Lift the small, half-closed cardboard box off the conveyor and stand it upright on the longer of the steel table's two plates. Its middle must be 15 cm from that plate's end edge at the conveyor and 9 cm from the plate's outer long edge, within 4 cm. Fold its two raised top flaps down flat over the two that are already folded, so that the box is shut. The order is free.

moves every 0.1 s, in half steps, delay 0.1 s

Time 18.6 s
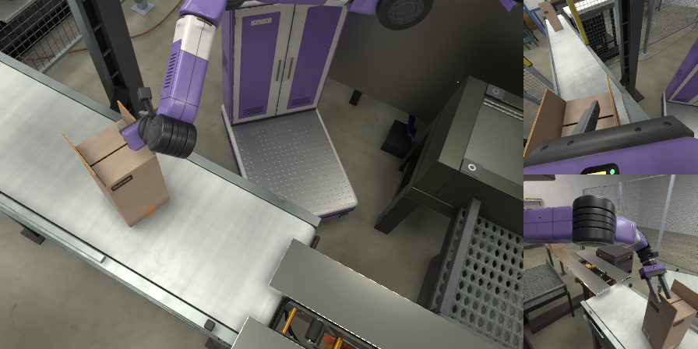C562 R436709396450566556574499567044e493630433

R494514506
R500502504
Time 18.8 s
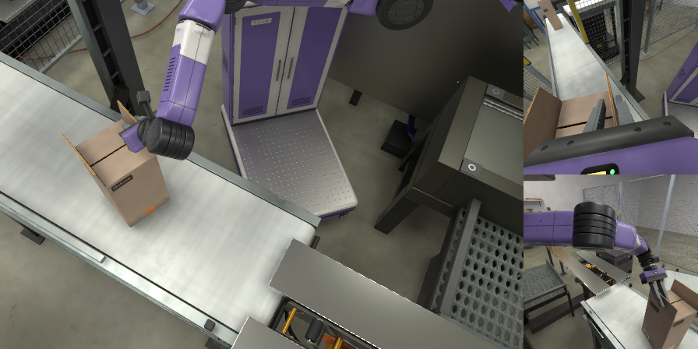C562 R434713397449566556574499567024e493633433

R502496502
R502496502498500500476
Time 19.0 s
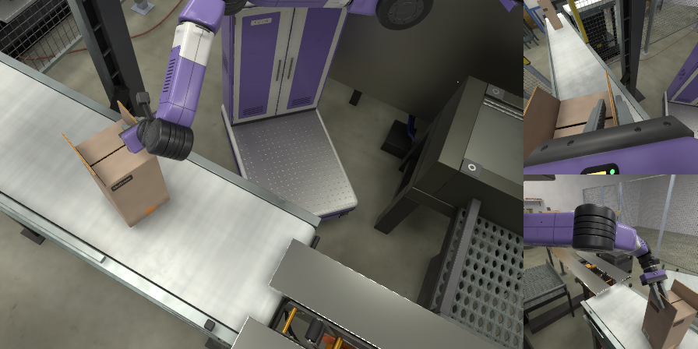C562 R434714398449566556574499568024e493633433

hold
hold
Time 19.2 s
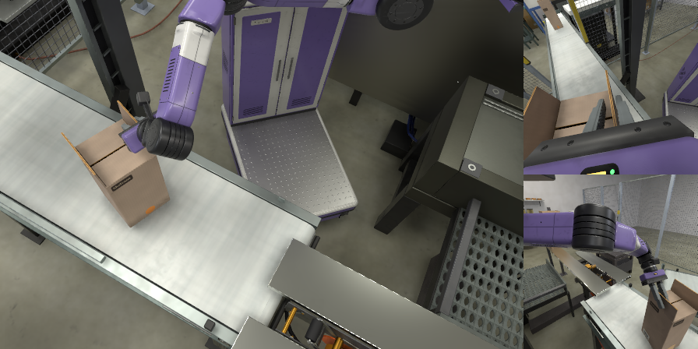C562 R434714398449566556574500568020e493633433

hold
hold
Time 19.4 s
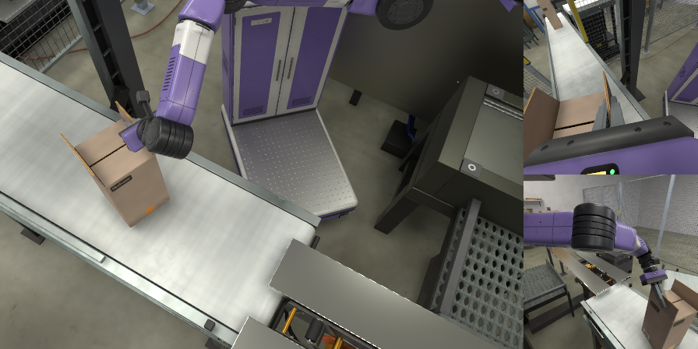C562 R434714398449566556574500567003e493633434

R502498500
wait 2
R504484494500496502500
R506466486500490502500
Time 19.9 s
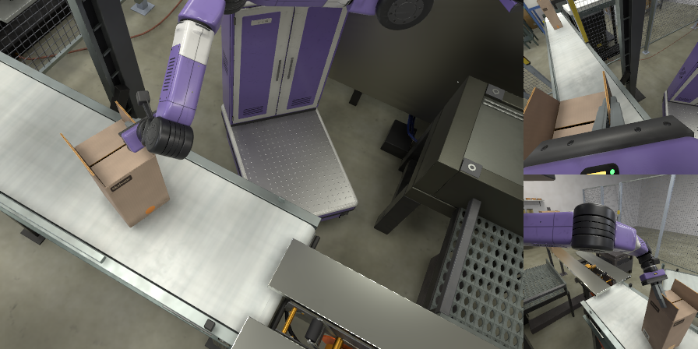C562 R434714398449566556574500567003e493633433

R509440480500482500500
R513422472500476498500
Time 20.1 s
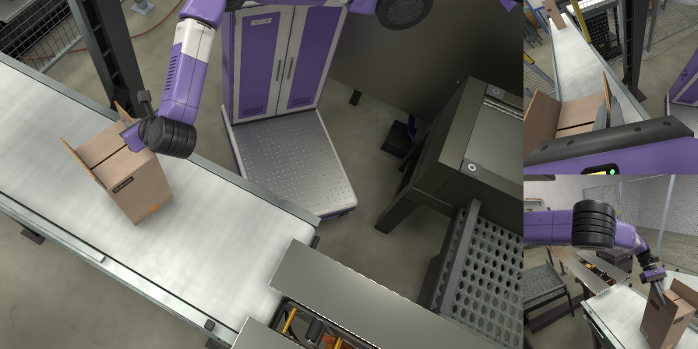C562 R434710396447565554571500570003e493631434

R523412461500472500500
R537414453500468500500
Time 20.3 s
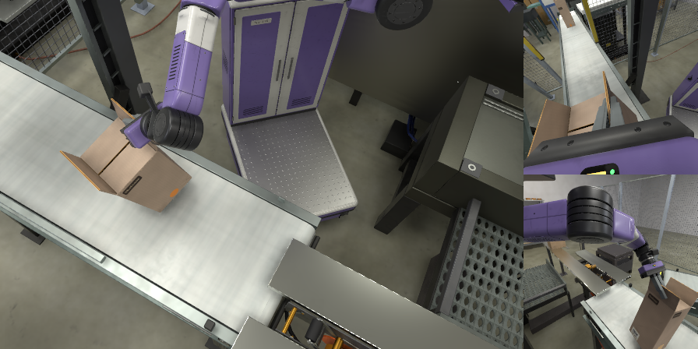C562 R436700392441566547562500578003e495620437

R555428445500466500500
R568446442500468500500
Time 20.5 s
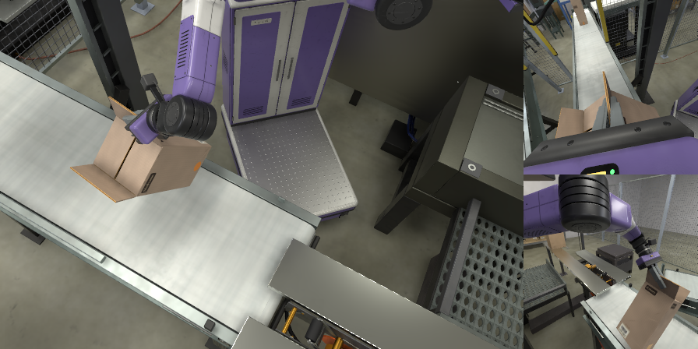C562 R439693388437566541555500584003e495617438

R578468442500468500500
R586484442500470500500
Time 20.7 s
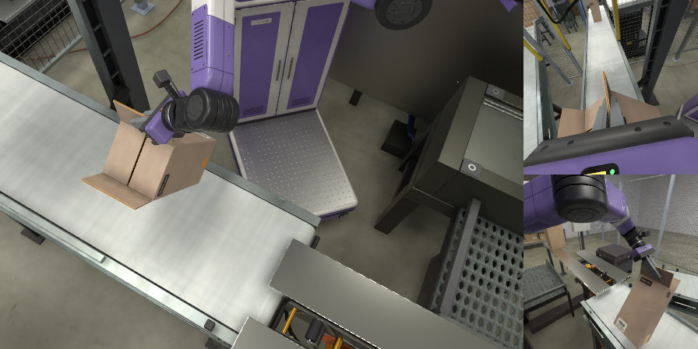C562 R446687381432566533543500590003e497611438

R590494442500472500500
R592496441500474500500
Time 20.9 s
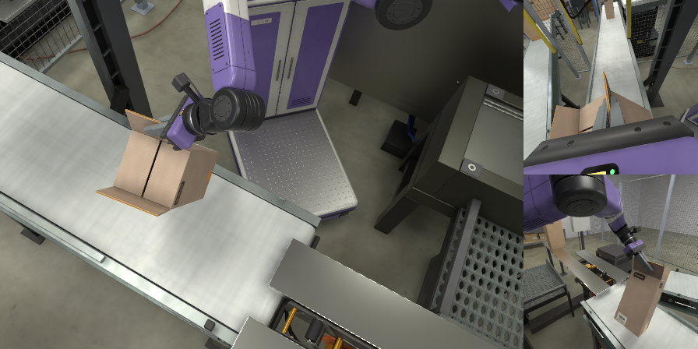C562 R456686375429566524532500595003e498609437

R593498443502474500500
R593500443502472500500
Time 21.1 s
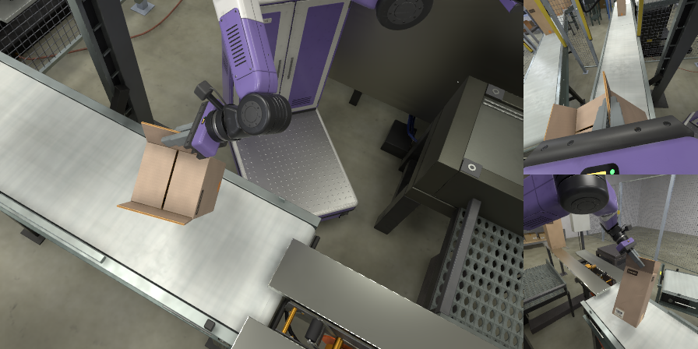C562 R466686368426565517522500597003e498608434

R593498443500472498500
R592498441500472498500
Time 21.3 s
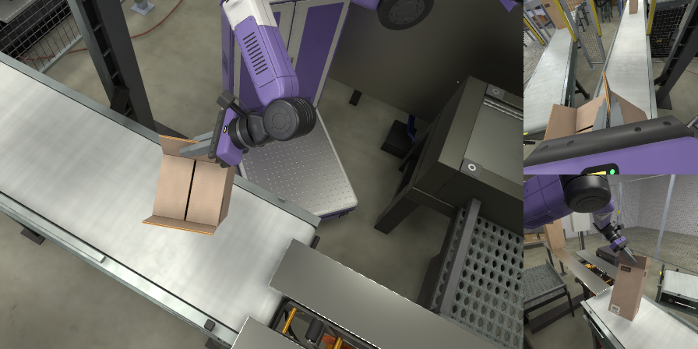C562 R478686361425565507509499600003e500607427

R592498441500472500500
R594500441500472500500
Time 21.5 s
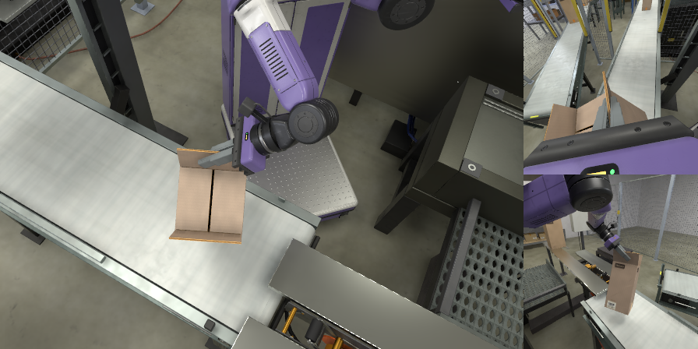C562 R486686356425566501501499600003e500607424

R595498443500474500500
R593498443500474500500
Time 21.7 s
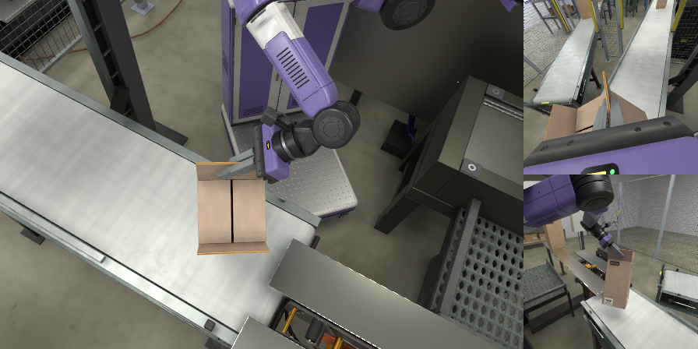C562 R496686349425565493490499600003e502607417

R593498443500472498500
R595498443500472498500
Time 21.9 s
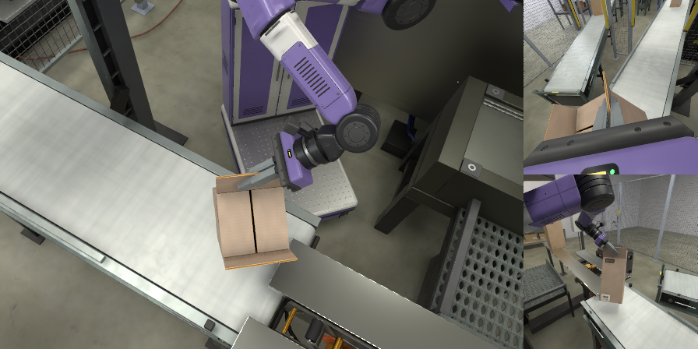C562 R506686343426565486481499598003e504608410

R594498441498472500500
R594498441498472500500
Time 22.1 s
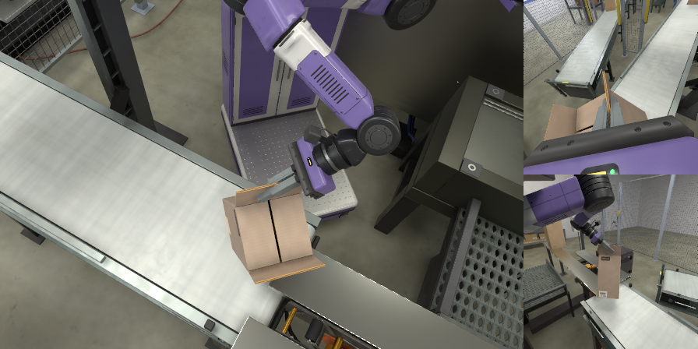C562 R519686335428566476468500595003e509609400

R597498443500472500500
R597498443500472500500
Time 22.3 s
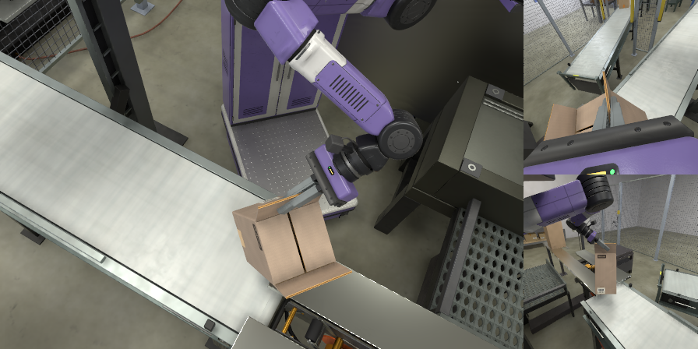C562 R530686329431565468458500591003e512610393

R595498443500472500500
R595498443500472498500e541500449
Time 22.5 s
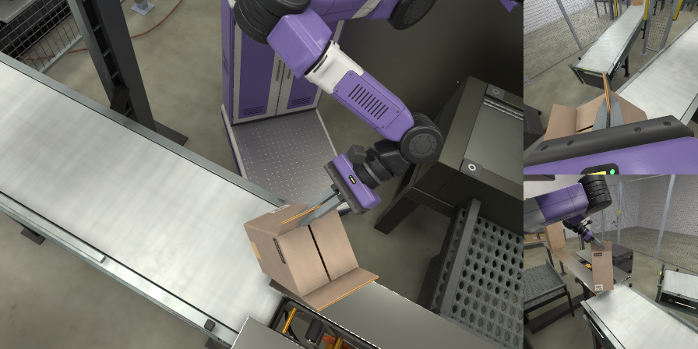C562 R540686322435565461449499586003e517611387

R597498443500470498500
R597496445500470500500
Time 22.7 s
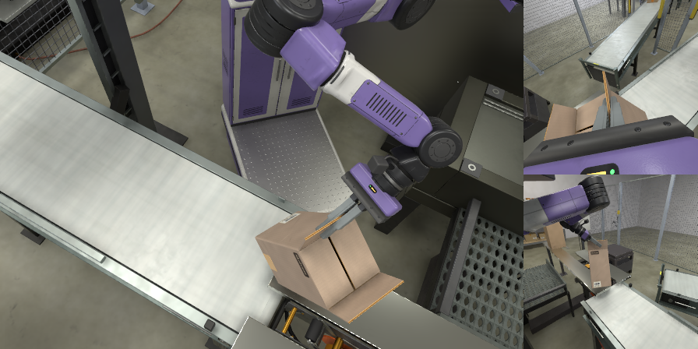C562 R548686318438566457442500582003e519611384

R597498445498472500500
R597498445498472500500
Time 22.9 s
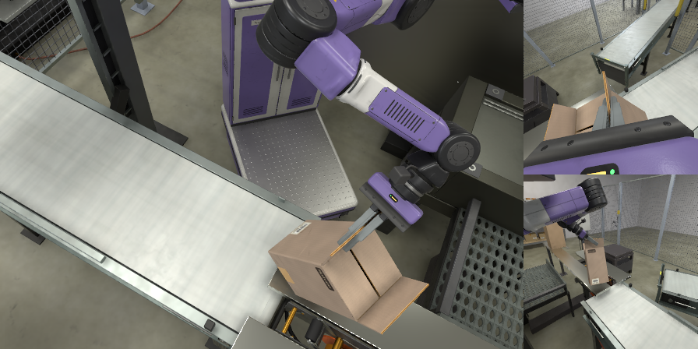C562 R559686311444566450433499575003e524611378

R597498443500472500500
R595498445500472498500
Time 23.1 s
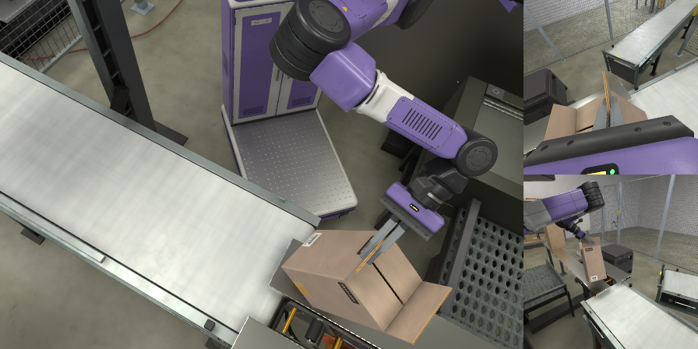C562 R572687304450565443424499565003e533613371

R589498452500474498500
R577496458498476500500
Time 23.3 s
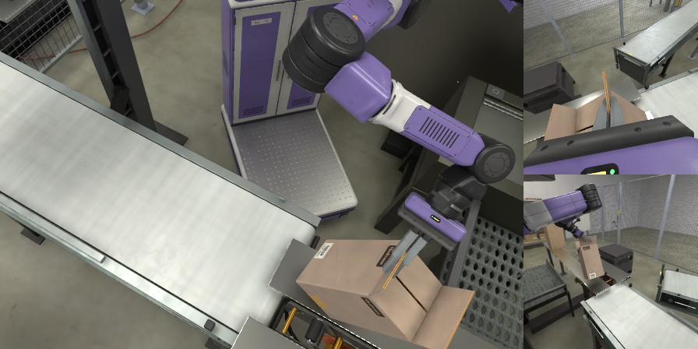C562 R580687299455566440419499559003e535614369

R557496468498482500500e530500481
R536496481500490498500
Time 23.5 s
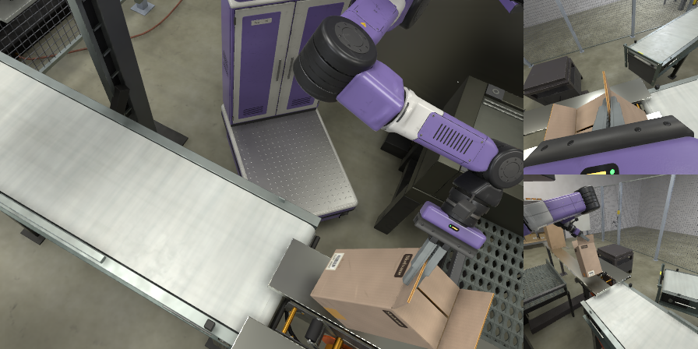C562 R588687294460566436415499552003e539615365

R518496492500494498500
hold
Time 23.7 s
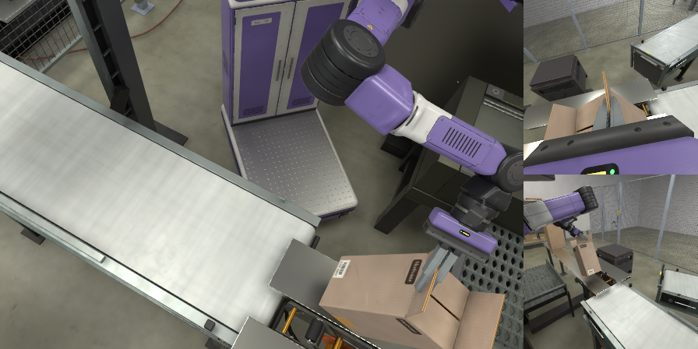C562 R593687292463566434412500548003e542614364

hold
hold
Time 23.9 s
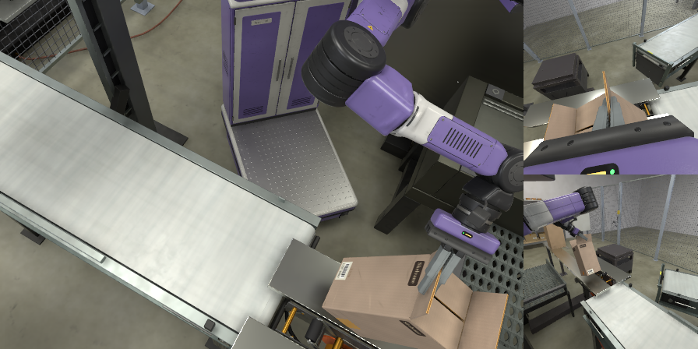C562 R594687291465566433412500547003e542614364

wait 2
R498498502
hold
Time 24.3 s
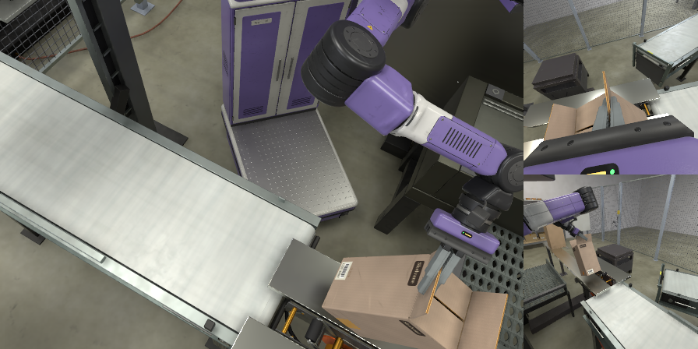C562 R593687291465566433412500547003e541614364

R498496502
hold
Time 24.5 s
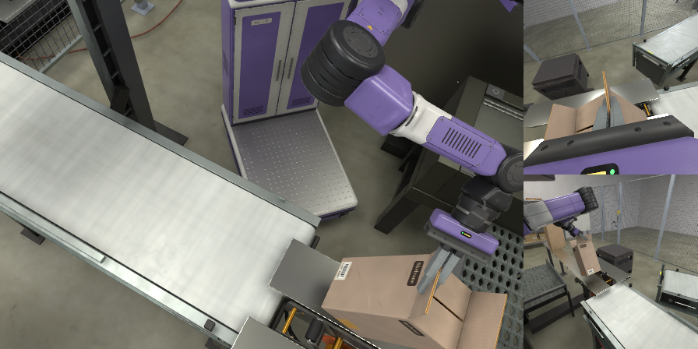C562 R593687291465566433412500547003e541615364

hold
R492508506
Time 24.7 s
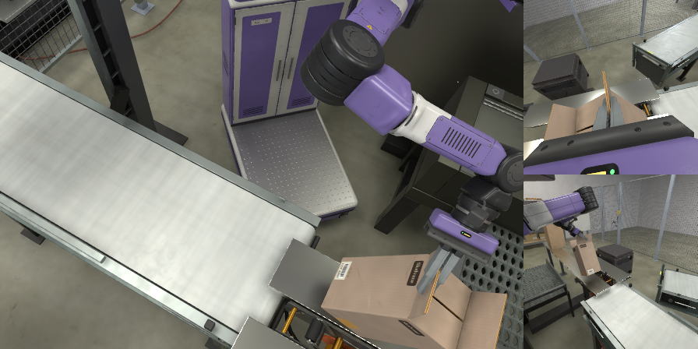C562 R593687291465566434412500547003e541614364

R484520512
R474530517
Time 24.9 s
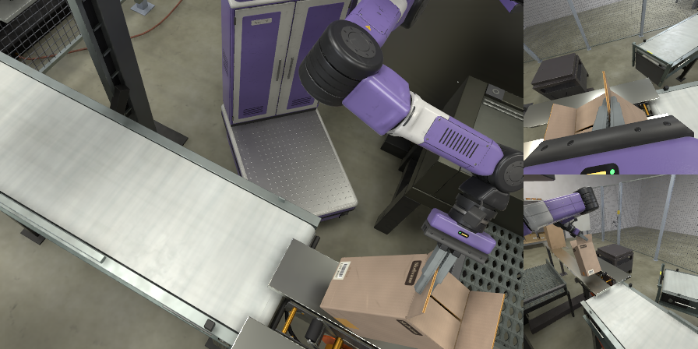C562 R592688292465566434412500547003e541615364

R466534519
R455524525
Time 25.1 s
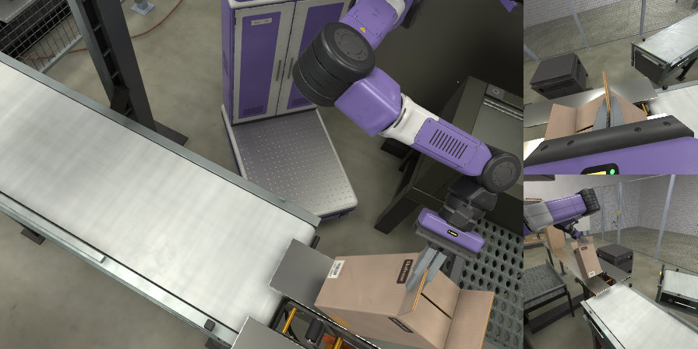C562 R588693294465566433412500547003e537618366

R443514534
R435506538
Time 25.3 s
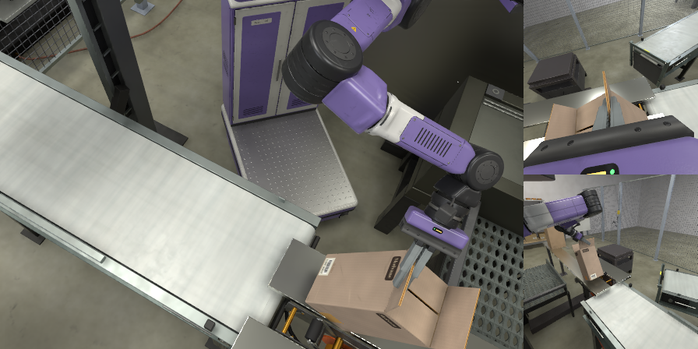C562 R583695296465566433412500547003e534618368

R429508542e447486551
R429510542
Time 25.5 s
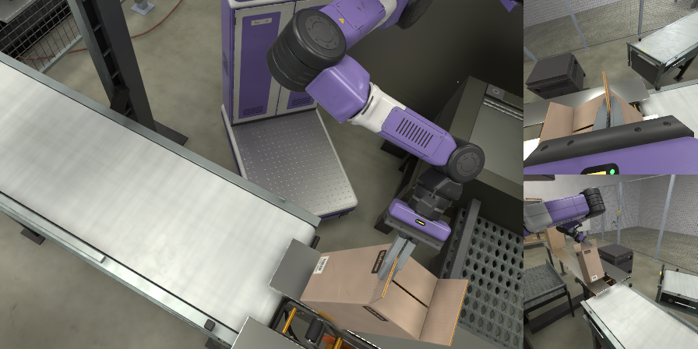C562 R576695300465566433412501547003e528618373

R429514542
R431516540
